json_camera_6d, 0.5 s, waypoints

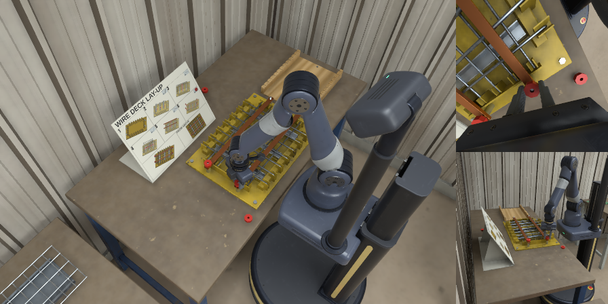R 40 117 1523, 0 58 81, 56 67 -48, 29. Base. Camera 2220, 0 -58 -81
{"arm": {"position": [0.040, 0.117, 1.523], "rotation": [0.829, -0.456, 0.324, 0.560, 0.674, -0.483], "gripper": 0.029}, "base": [0.000, 0.000, 0.000]}

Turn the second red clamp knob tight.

{"arm": {"position": [0.041, 0.118, 1.522], "rotation": [0.835, -0.449, 0.319, 0.551, 0.678, -0.486], "gripper": 0.040}, "base": [0.000, 0.000, 0.000]}
